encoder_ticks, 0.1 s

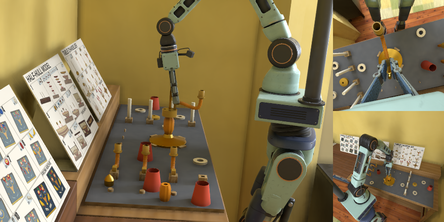R joints 8 28 12 113 -9 52 -6, 421 7 997, -19 -4 -98, -27 96 2, 13. Torso joints 439. Base. Camera 8 1759 1418, 24 -94 -26, -96 -26 6
2136,2363,2185,3333,1945,2635,1984,13,439,0,0,2048

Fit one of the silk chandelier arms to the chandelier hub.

2134,2371,2184,3333,1943,2628,1986,7,439,0,0,2048
